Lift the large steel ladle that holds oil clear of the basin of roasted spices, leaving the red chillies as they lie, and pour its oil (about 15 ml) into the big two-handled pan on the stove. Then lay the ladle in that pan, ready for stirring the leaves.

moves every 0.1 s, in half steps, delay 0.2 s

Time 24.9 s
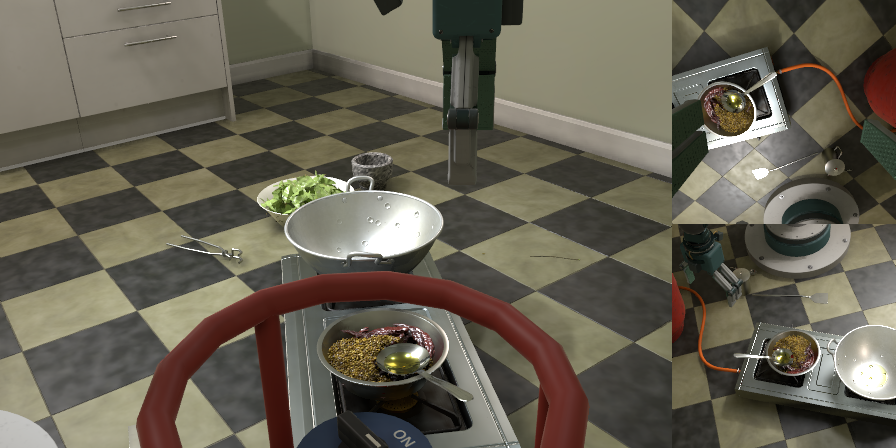C526 R532571434500600500480500402164e440376433

hold
R500506500
R500520500e500520500
R500536500e498536501
R501544502e500544500
R500538500e500540500
R500530500e497532499
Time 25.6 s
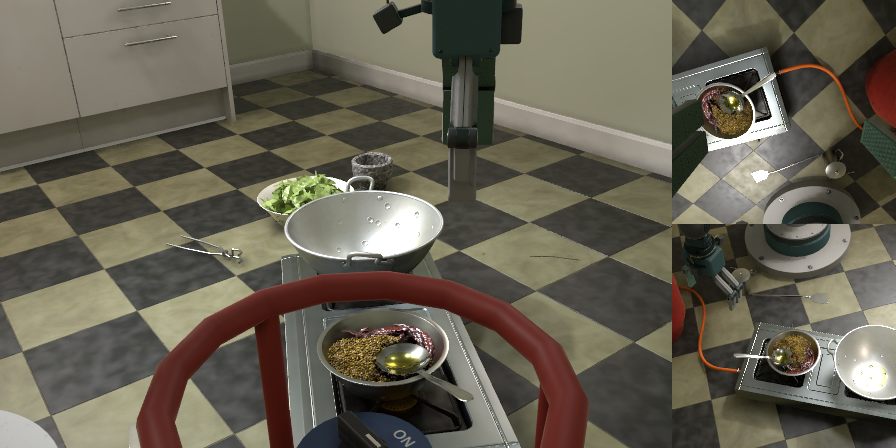C526 R532577434500600500480500402164e440381433

R500514500
hold
hold
hold
hold
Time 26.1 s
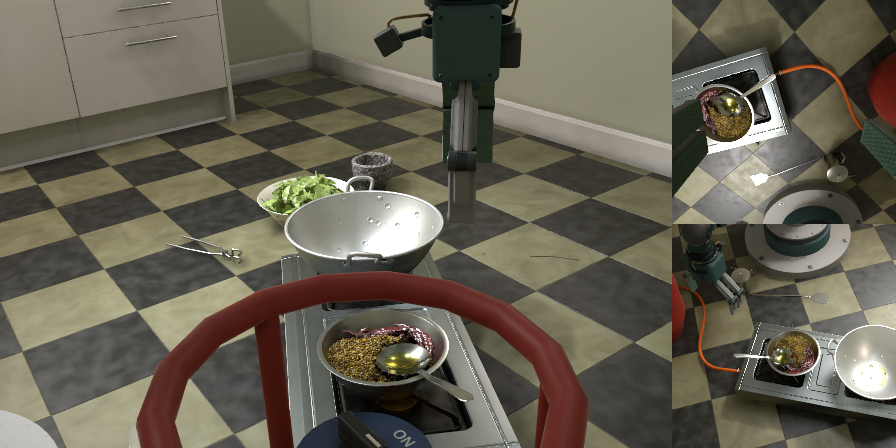C526 R532582434500600500480500402164e439387433

R499506503500494500460
R500514504500486500460
R498524505499476498460
R498532508499464498500
R497542511498452496460
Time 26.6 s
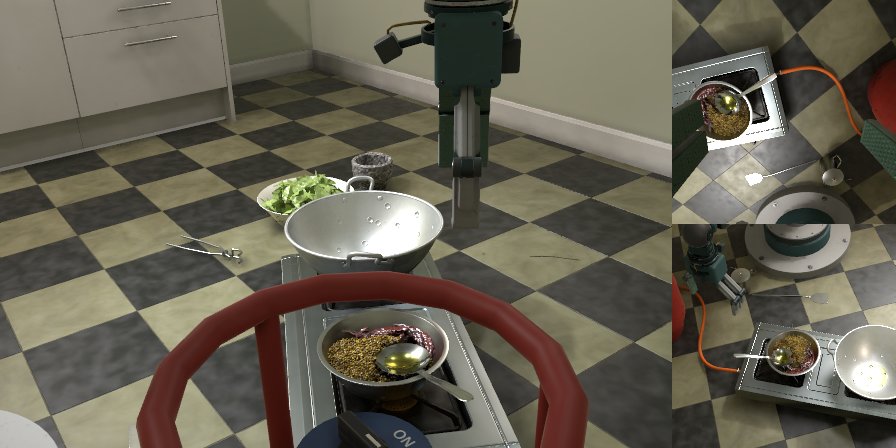C526 R532585435500600500491500400162e441389433

R498552513498444496460
R498556513498440496460
R498556513498440496460
R498556513498440496460
R498556513500438496460
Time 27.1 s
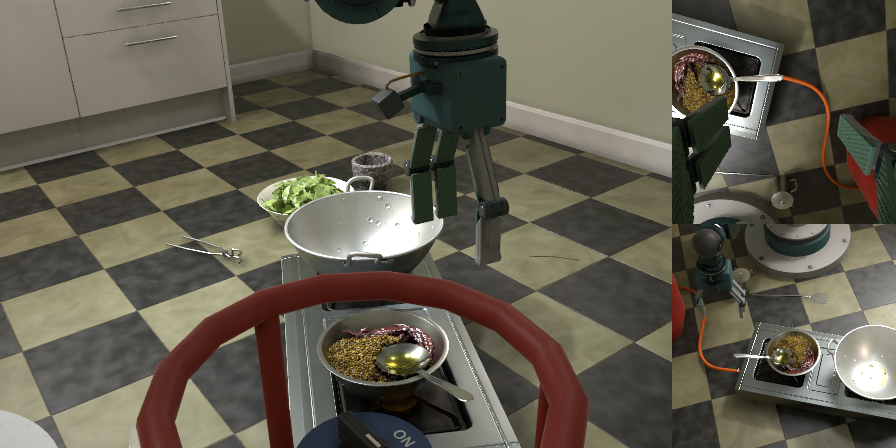C526 R531598438504600499538498408115e446397435

R498556513501438497472
R499556514501438497500
R497556515503438496500
R496556514503438496500
R498556513503438496500
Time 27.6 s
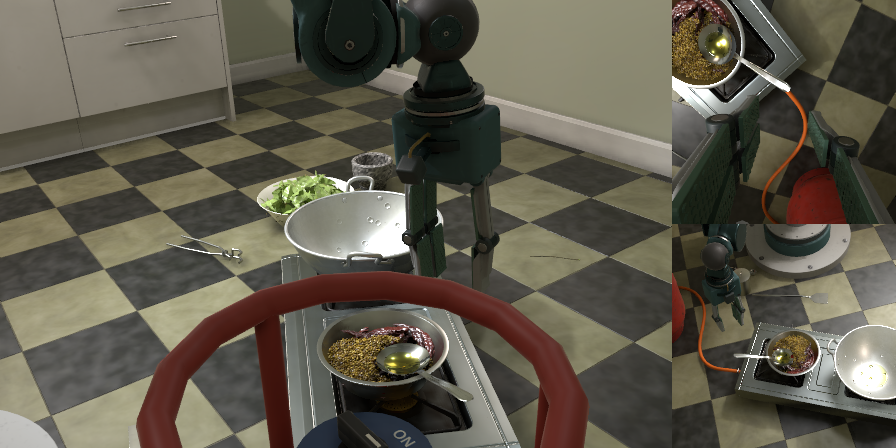C526 R531614442507600503584495446057e453408437

R499556514504438498500
R498556513504438498500
R496556514504440498500
R496558514504446498500
R498558513504452500500
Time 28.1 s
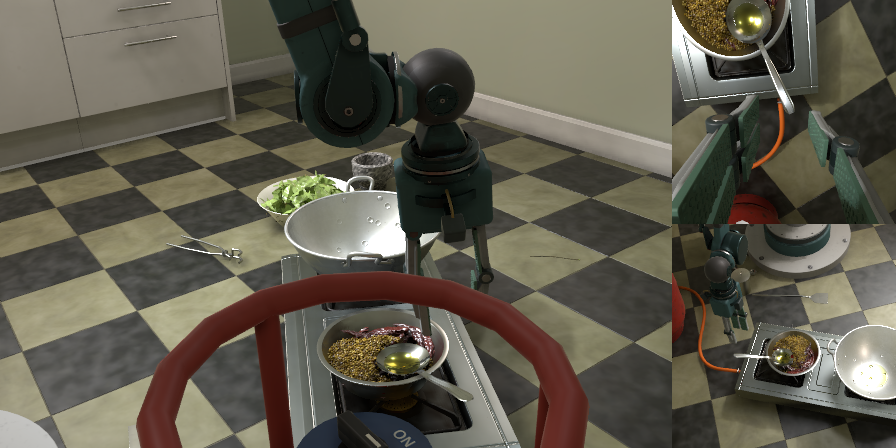C526 R530630446507599509600492504057e459422436

R499552510503462501500
R500544509503474501500
R501532506502486499500
R499522503500494500500
hold
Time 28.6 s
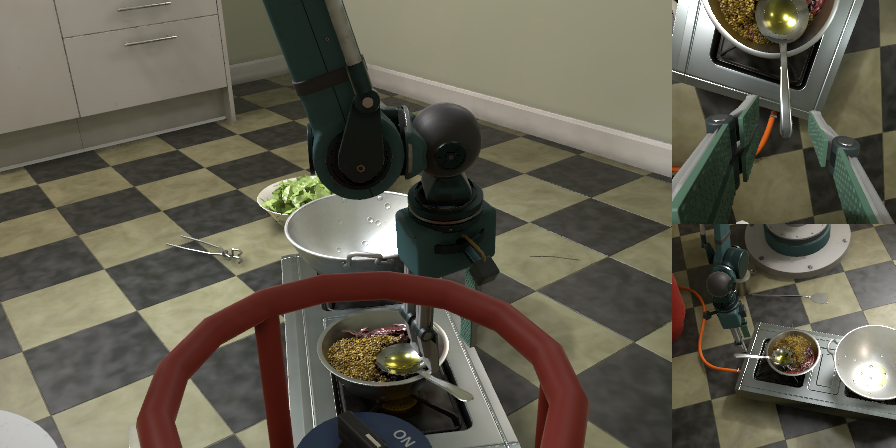C526 R530644449504599514592491539057e464437436

R500502500
hold
hold
R501510502
R502522504
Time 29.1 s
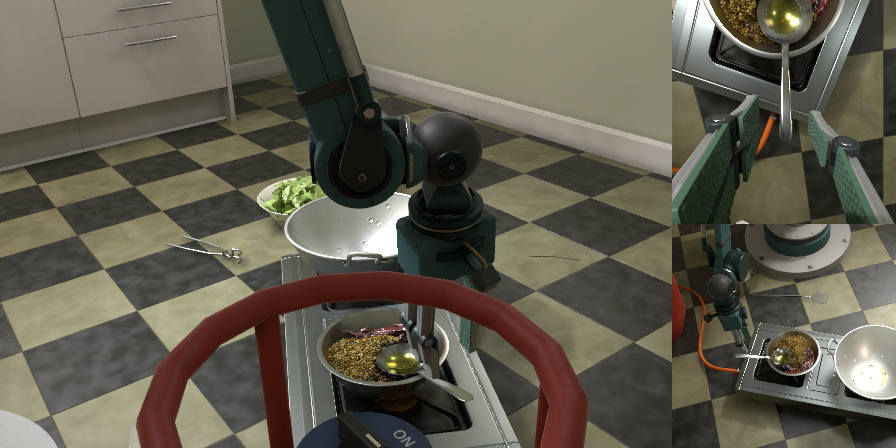C526 R530646449503599514591491541057e465439436

R505538504501500502500
R506550506502500504500
R506558506
R504554507
R502546508
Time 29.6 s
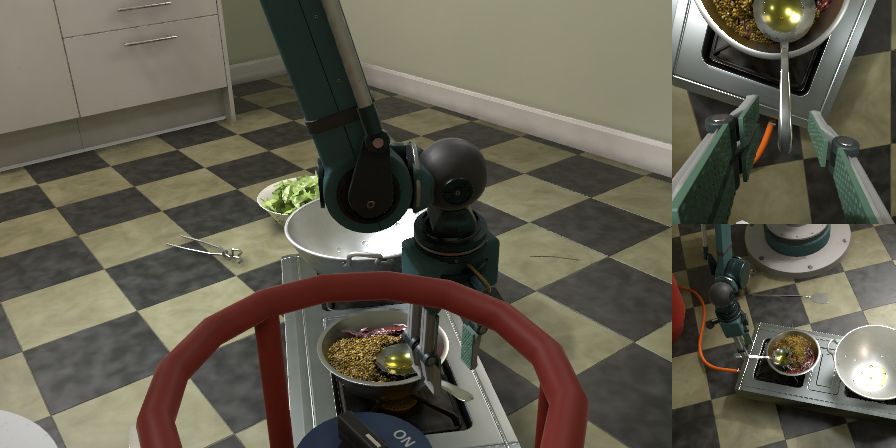C526 R531656450502599515591492541057e467447436

R501536506
R500526504
R501516502
R501506502
R500500500501500502500
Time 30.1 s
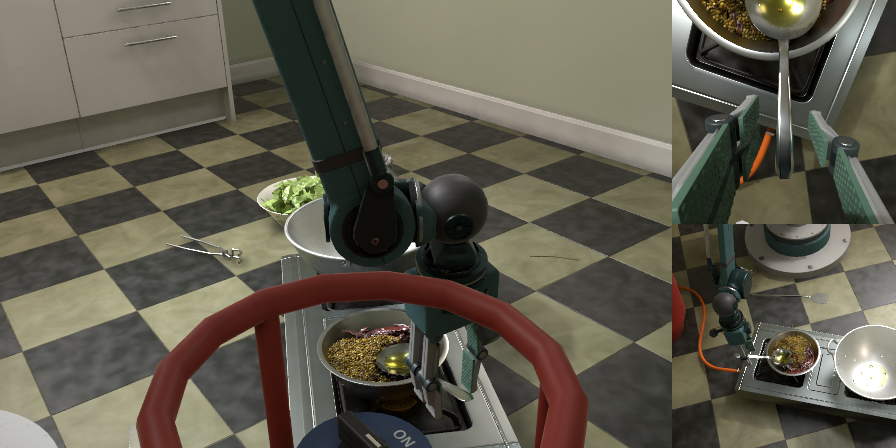C526 R531666452502599515591492541057e468460438

R500500500501500502460
R500500500500500500460
R500500500500500500460
hold
R500500500500500500460
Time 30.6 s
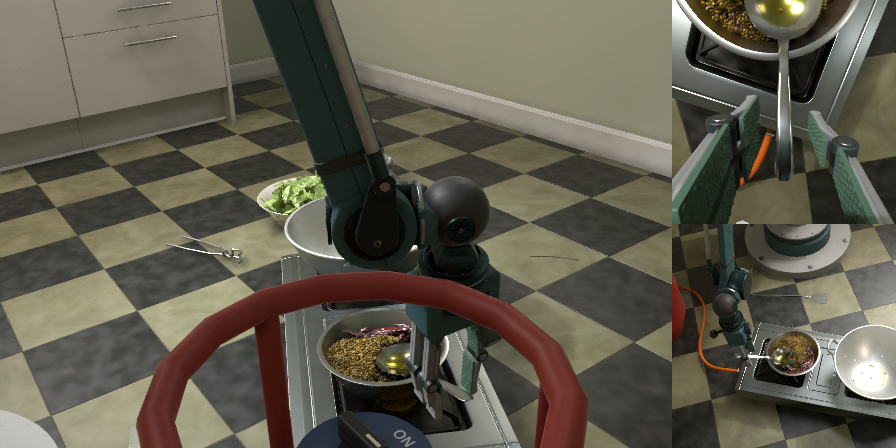C526 R531666452501599515591493541050e468460438

hold
hold
hold
hold
hold
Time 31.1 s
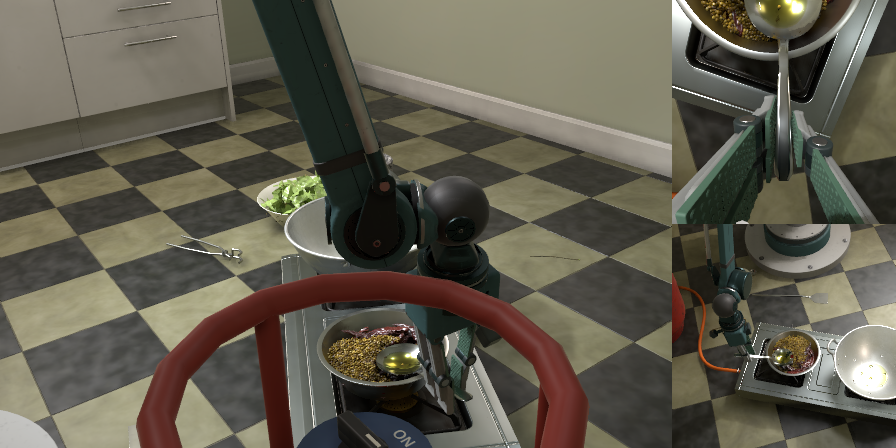C526 R531666452501599515591493540017e468460437

hold
hold
hold
hold
hold
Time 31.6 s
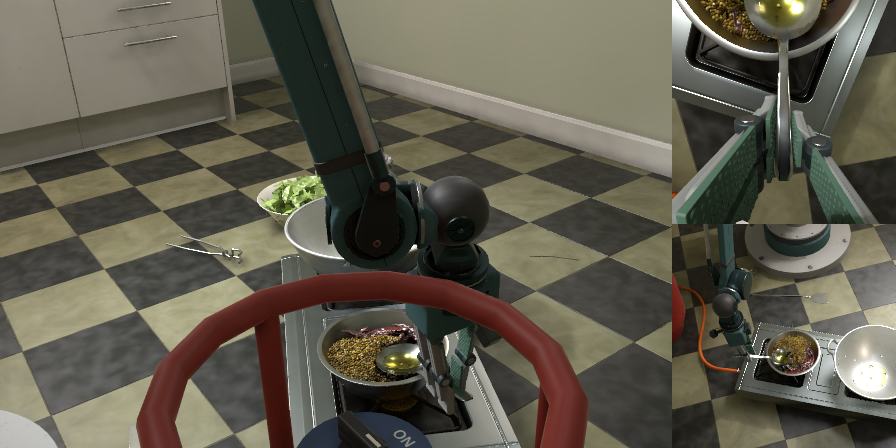C526 R531666452501599515591493540016e468460438

hold
R500498500
R500492500
R500482500
R500470500
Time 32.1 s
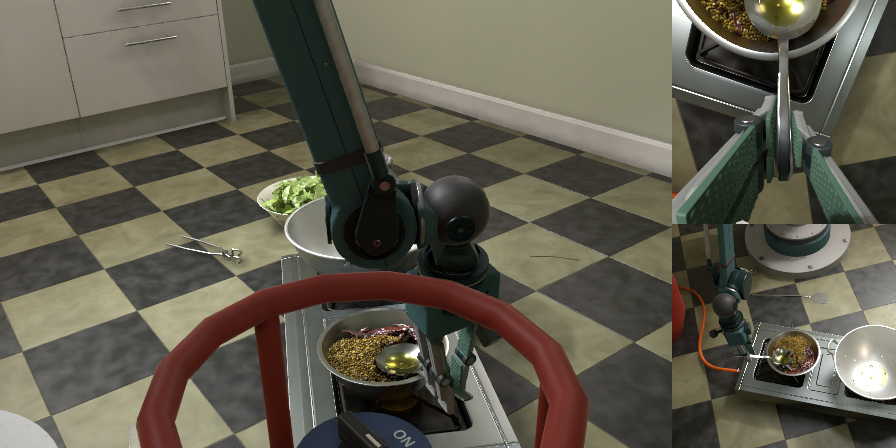C526 R531666452501599515591493540016e468460438

R500456500
R500448500
R500450500
R500456500
R500468500
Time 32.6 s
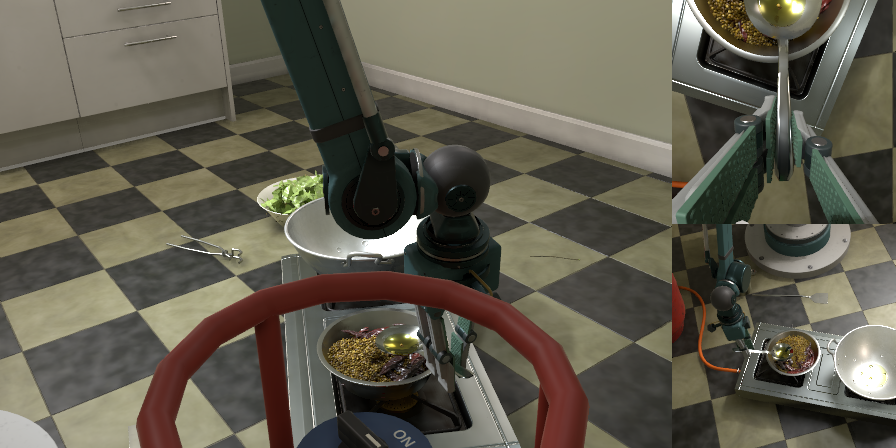C526 R531655452501599515591493540016e467450438

R500480500
hold
R500496500
hold
hold
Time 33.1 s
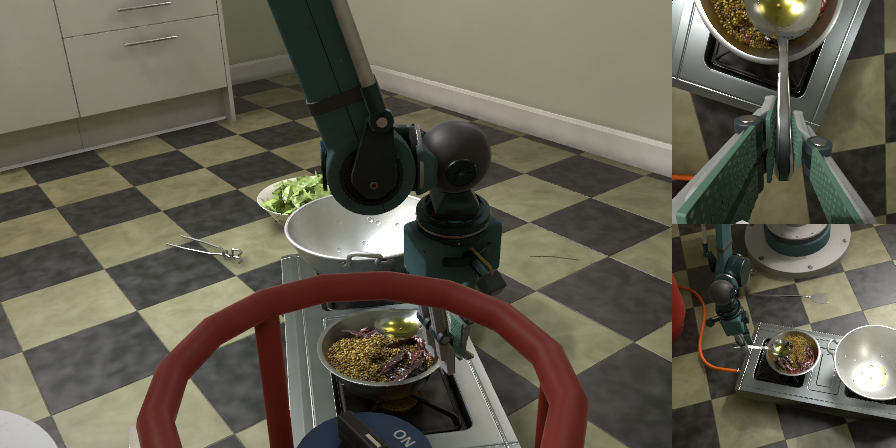C526 R531649452501599515591493540016e466443437

hold
hold
hold
hold
hold
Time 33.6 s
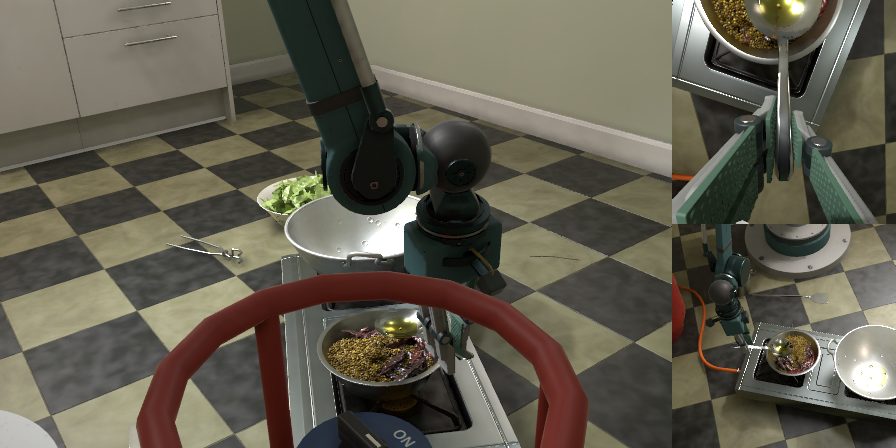C526 R531649452501599515591493540016e466443437

hold
R501500502
R501496506
R500492512501502502500
R495484521
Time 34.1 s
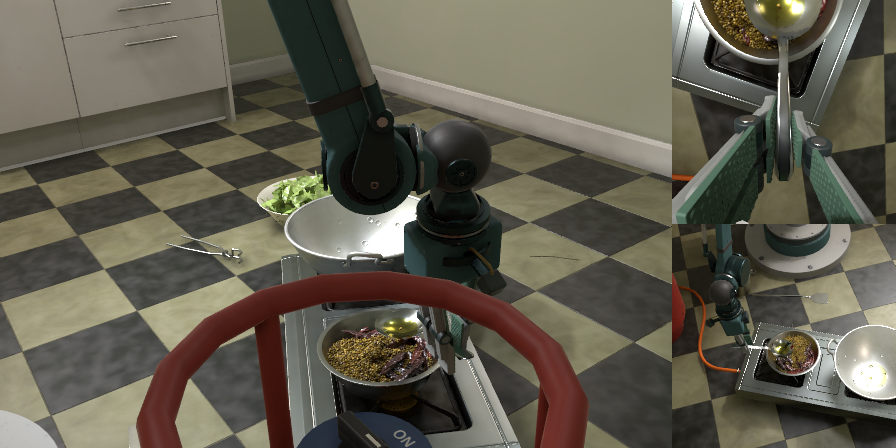C526 R531649452501599515591493540016e465443438

R495478532502502504500
R494470544502502504500
R494464551503504505500
R491456559505504504500
R491456567505504504500
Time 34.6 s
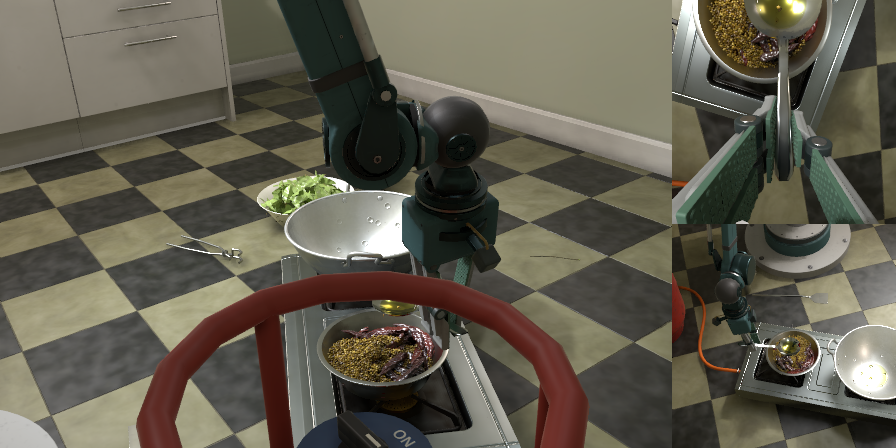C526 R530643461499599516592495538016e464439442

R491458571505504504500
R491466576505504504500
R489474579505504504500
R488480582504506503500
R486488587504506503500
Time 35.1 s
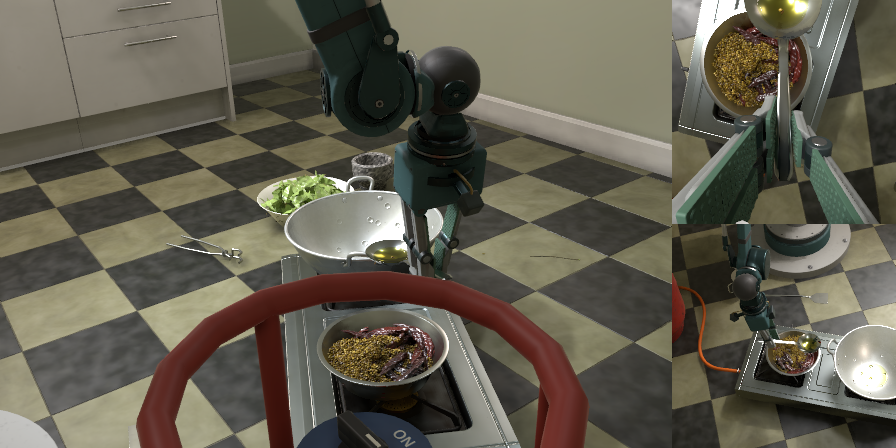C526 R527631482495598518594498534016e459429456

R485494590503504501500
R486498592503504501500
R486500592503506501500
R487502589504506498500
R487504585504506498500
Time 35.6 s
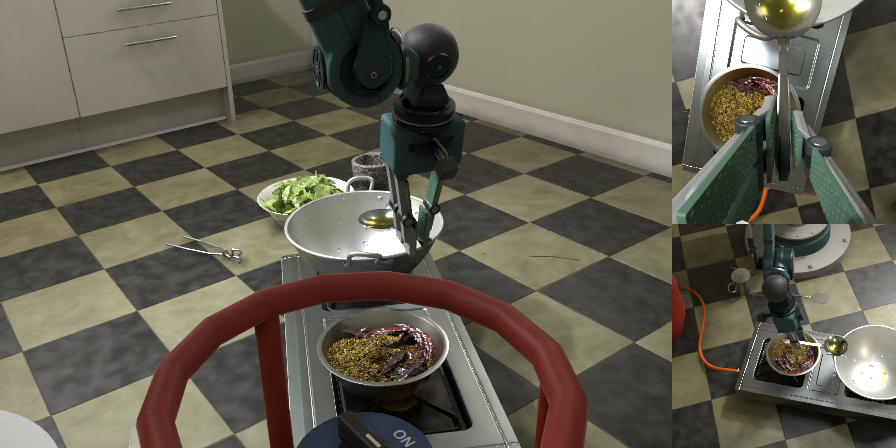C526 R524629505495598518596499529016e456428468

R486504578501504497500
R488504570496504497500
R490500558493504495500
R491498546488502491500
R490496535482500487500
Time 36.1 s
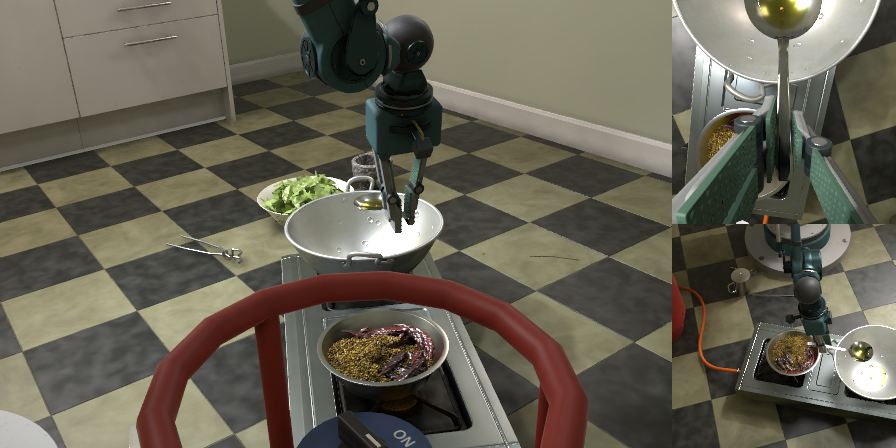C526 R520630526498599516597498525016e452429483

R490494528476500486500
R490492524473500485500
R486492521473500483500
R485492522470500482500
R484492525469500481500
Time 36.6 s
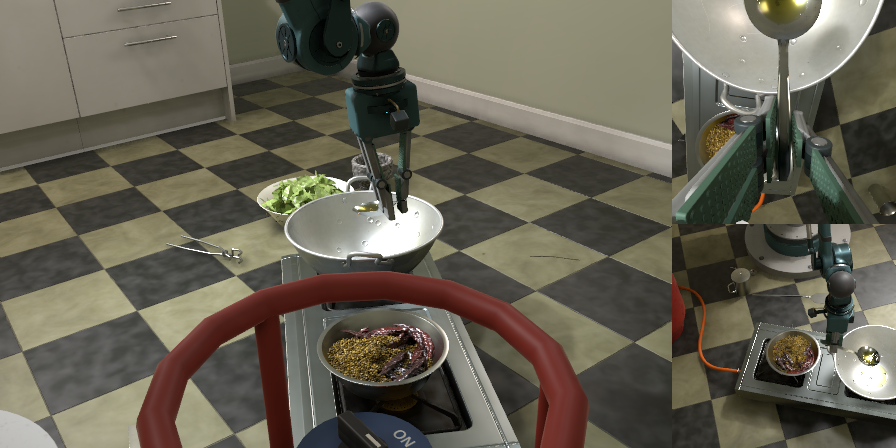C526 R517629536512599494596490526016e442427501

R484496529470500482500
R484498529470500482500
R483500532468500483500
R480500534467500482500
R479502537469500481500
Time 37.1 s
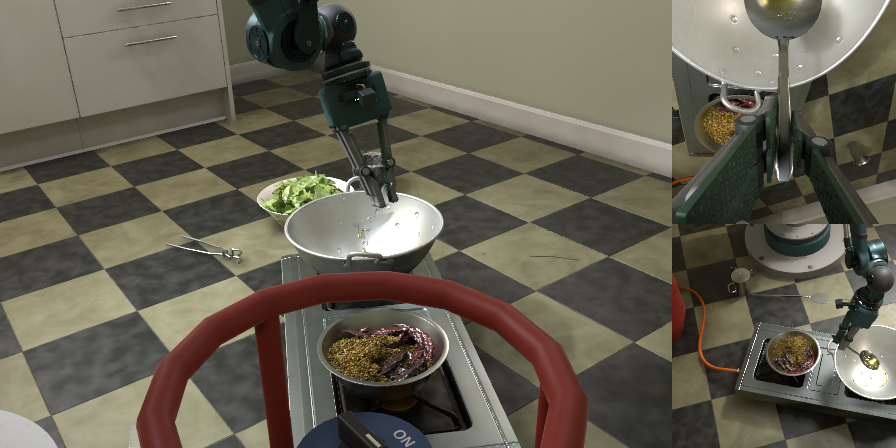C526 R513628542526592470594483529016e434431516

R477504538470500482500
R478506535471502484500
R482508533473502485500
R483510527478500489500
R486508521484500491500
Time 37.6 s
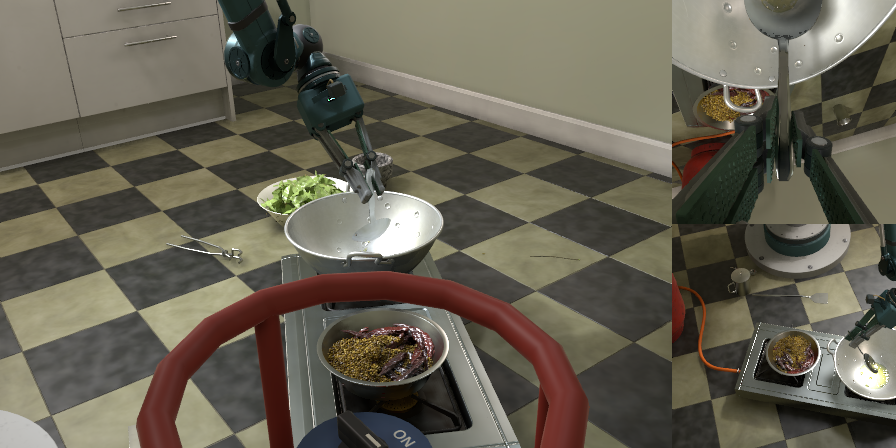C526 R508629552539575447591476534016e423445534

R492504514489500492500
R494504510494500497500
R498502505497500499500
hold
hold
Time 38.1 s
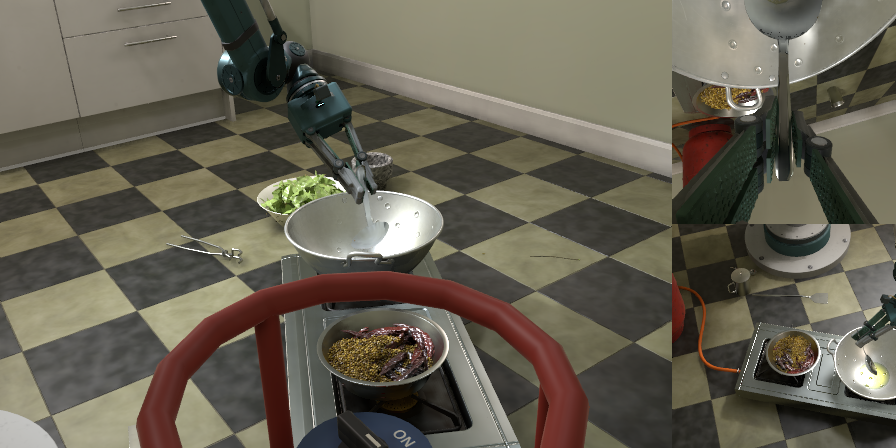C526 R505630557544565438589475537016e418456542

hold
hold
hold
hold
hold
